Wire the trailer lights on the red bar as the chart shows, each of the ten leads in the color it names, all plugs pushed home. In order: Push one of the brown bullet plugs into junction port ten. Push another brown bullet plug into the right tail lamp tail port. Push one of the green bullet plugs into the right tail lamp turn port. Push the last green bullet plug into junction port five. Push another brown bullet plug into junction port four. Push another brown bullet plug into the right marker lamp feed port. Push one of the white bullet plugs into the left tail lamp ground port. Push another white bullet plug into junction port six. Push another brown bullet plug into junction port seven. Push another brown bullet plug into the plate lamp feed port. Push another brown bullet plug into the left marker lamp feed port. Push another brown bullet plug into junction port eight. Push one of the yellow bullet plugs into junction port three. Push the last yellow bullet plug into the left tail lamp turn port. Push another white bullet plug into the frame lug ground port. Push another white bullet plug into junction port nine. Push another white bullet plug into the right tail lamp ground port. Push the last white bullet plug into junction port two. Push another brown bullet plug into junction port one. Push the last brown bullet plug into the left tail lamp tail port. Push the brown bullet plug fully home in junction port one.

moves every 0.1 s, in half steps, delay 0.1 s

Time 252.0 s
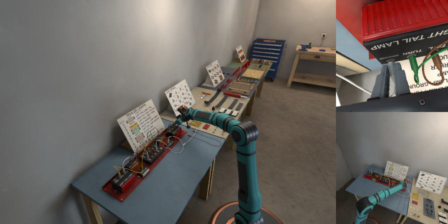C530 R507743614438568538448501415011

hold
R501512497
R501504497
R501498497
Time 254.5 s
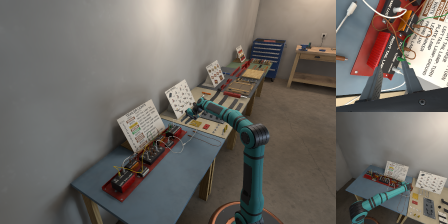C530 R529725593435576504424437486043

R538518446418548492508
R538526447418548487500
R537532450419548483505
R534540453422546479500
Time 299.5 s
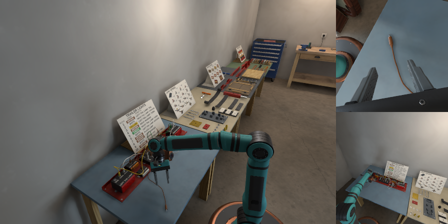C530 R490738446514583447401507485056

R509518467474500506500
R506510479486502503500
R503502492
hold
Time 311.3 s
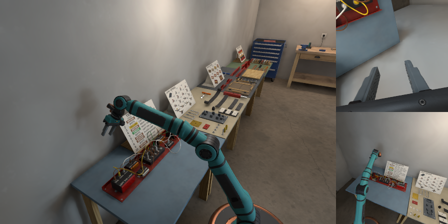C530 R405682494451585482446455429040

R620504559503578470492
R613518558507580475500
R605536560509582480492
R587562559510584483500
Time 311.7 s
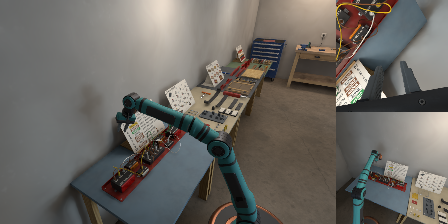C530 R426684505463593504413467463024

R569584558512582488500
R550604554515580491500
R537616551517578494500
R530624550519574497500
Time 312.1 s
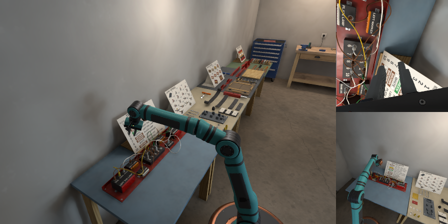C530 R438700515477594526404474509024

R527630550518570501500
R526630543517556502500
R520630534515542503500
R514618520511524501500
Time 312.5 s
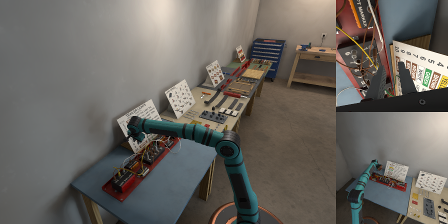C530 R442723524490590542415471543024

R507606508
R504584500
R503564497500500500500
R509540493
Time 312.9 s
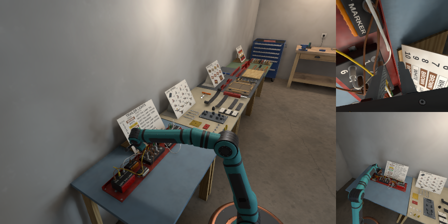C530 R443742526493589546418469548024

R518520488
R524508484
R524504484
R517504490
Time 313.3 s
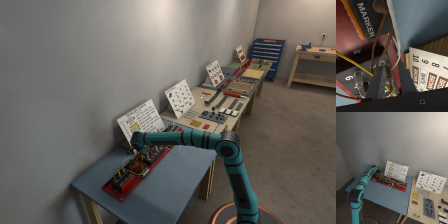C530 R446746524493589546418468548024

hold
hold
R503496497
hold
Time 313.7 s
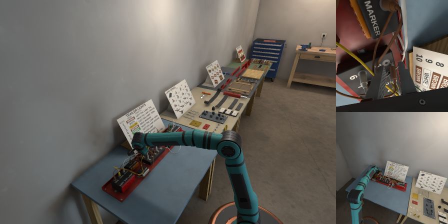C530 R447747523493589546418469548024

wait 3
R503496499
hold
hold
R506500511496500505496
R511506522492500510500
R514508528491500511500
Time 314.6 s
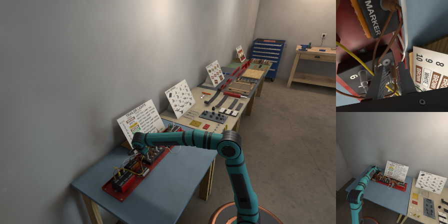C530 R448747523492589545418468548021

R514508522491500511500
R510504512
R506500506
hold
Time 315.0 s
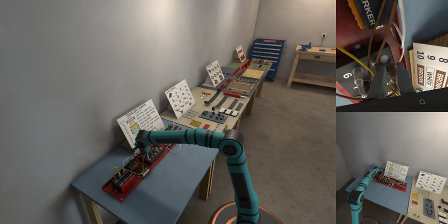C530 R450749528487591540421466550020

hold
R501496498500498500480
hold
hold
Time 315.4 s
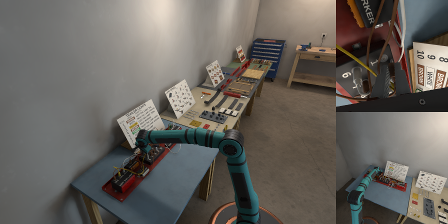C530 R450749528486591540420466550011

hold
R501498498
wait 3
R501492498503502495500
R499488497506502490500
R497488494510504478500
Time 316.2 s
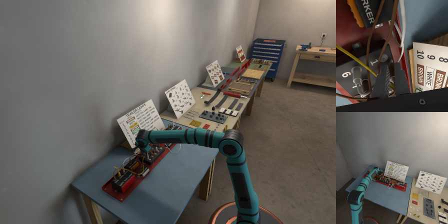C530 R449748528488591540420467550011

R495490493517504468500
R491492490520506461500
R488494485521508456500
R491494484522508456500
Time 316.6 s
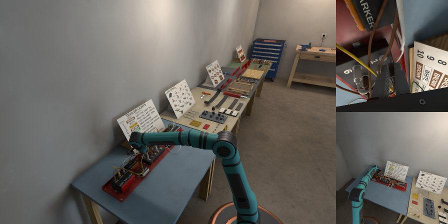C530 R448747527506587549416478550011

R496496483523508456500
R502496486520506460500
R507498487517506466500
R508496490512504476500
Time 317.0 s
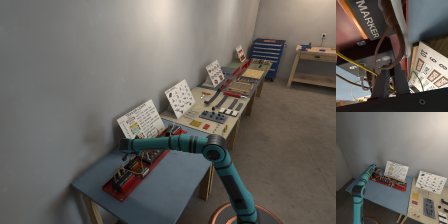C530 R447747524530576558415494552011

R508498492507504486500
R507496494504502493500
hold
hold
